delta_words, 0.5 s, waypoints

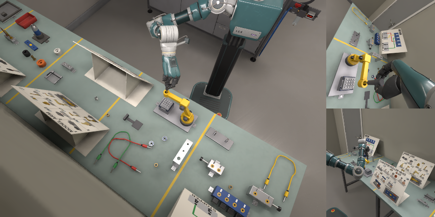R 28 800 542, -29 94 -15, 45 0 -89, 16, tips 15 30 124, 24 60 125, 6 62 126, -10 43 56, -22 42 51. Base. Camera 1076, 0 89 45, 100 0 0

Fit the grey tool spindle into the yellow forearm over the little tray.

R down 19 tipaway 0 close 15t500513496i498495499m500492497r500499500l501500500 B500500500
